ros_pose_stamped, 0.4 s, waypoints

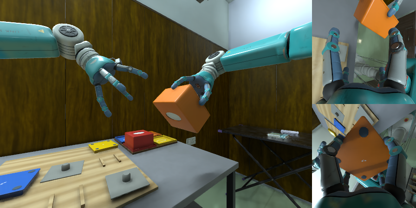R 550 -94 249, -34 65 -68, -88 -48 -1, 114, tips 0 -64 124, 61 0 125, 0 64 124, -62 0 125. L 505 83 269, 0 -74 -67, 13 -67 73, 126, tips 0 73 123, 73 0 123, 0 -73 123, -73 0 123. Base. Head 0 0. Camera 168 0 242, 100 0 0, 0 -100 0
right_pose: {position: {x: 0.5500, y: -0.0942, z: 0.2485}, orientation: {x: -0.790, y: 0.466, z: 0.340, w: 0.208}}
right_gripper: {position: 0.1142}
right_thumb: {thumb_x: 0.0000, thumb_y: -0.0637, thumb_z: 0.1243}
right_index: {index_x: 0.0610, index_y: 0.0000, index_z: 0.1248}
right_middle: {middle_x: 0.0000, middle_y: 0.0639, middle_z: 0.1242}
right_ring: {ring_x: -0.0623, ring_y: 0.0000, ring_z: 0.1246}
left_pose: {position: {x: 0.5053, y: 0.0830, z: 0.2693}, orientation: {x: 0.913, y: 0.059, z: -0.026, w: 0.403}}
left_gripper: {position: 0.1261}
left_thumb: {thumb_x: 0.0000, thumb_y: 0.0731, thumb_z: 0.1229}
left_index: {index_x: 0.0733, index_y: 0.0000, index_z: 0.1234}
left_middle: {middle_x: 0.0000, middle_y: -0.0731, middle_z: 0.1228}
left_ring: {ring_x: -0.0729, ring_y: 0.0000, ring_z: 0.1228}
base: {forward: 0.0000, left: 0.0000, turn_left: 0.000}
head: {pan: 0.001, tilt: 0.002}

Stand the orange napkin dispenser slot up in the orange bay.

right_pose: {position: {x: 0.4997, y: -0.0726, z: 0.3094}, orientation: {x: -0.651, y: 0.508, z: 0.443, w: 0.349}}
right_gripper: {position: 0.0994}
right_thumb: {thumb_x: 0.0000, thumb_y: -0.0237, thumb_z: 0.1228}
right_index: {index_x: 0.0045, index_y: 0.0000, index_z: 0.1154}
right_middle: {middle_x: 0.0000, middle_y: 0.0034, middle_z: 0.1148}
right_ring: {ring_x: -0.0040, ring_y: 0.0000, ring_z: 0.1151}
left_pose: {position: {x: 0.4720, y: 0.0617, z: 0.3295}, orientation: {x: 0.800, y: 0.020, z: -0.014, w: 0.599}}
left_thumb: {thumb_x: 0.0000, thumb_y: 0.0738, thumb_z: 0.1229}
left_index: {index_x: 0.0732, index_y: 0.0000, index_z: 0.1235}
left_middle: {middle_x: 0.0000, middle_y: -0.0739, middle_z: 0.1229}
left_ring: {ring_x: -0.0737, ring_y: 0.0000, ring_z: 0.1231}
